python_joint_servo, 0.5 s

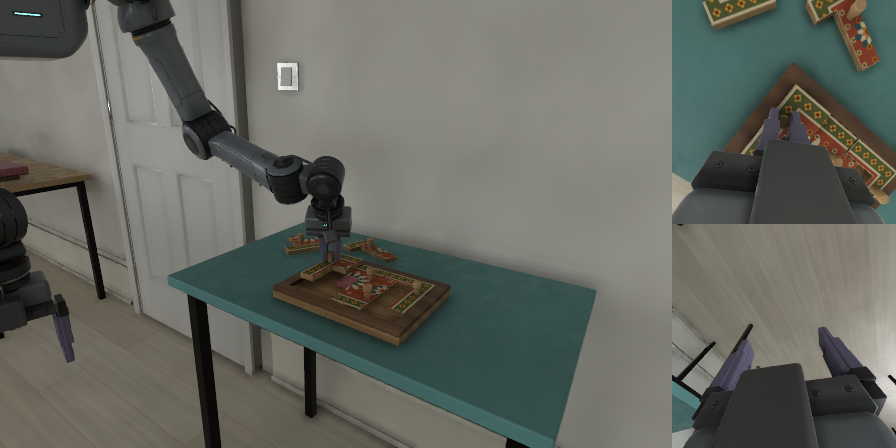R joints 0 0 -28 92 -1 -92 29, 387 -60 66, 0 0 -100, 0 -100 0, 94. L joints -2 22 4 82 35 -97 92, 337 525 64, -27 28 -92, 73 68 0, 16. Torso joints 529. Base. Camera 1034 -46 434, -73 61 -32, 64 77 0
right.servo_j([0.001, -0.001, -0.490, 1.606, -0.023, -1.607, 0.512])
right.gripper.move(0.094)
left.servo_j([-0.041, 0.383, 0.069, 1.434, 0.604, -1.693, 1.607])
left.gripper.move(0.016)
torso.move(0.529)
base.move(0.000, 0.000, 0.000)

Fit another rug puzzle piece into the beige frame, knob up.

left.servo_j([-0.030, 0.366, 0.077, 1.397, 0.600, -1.658, 1.603])
left.gripper.move(0.000)
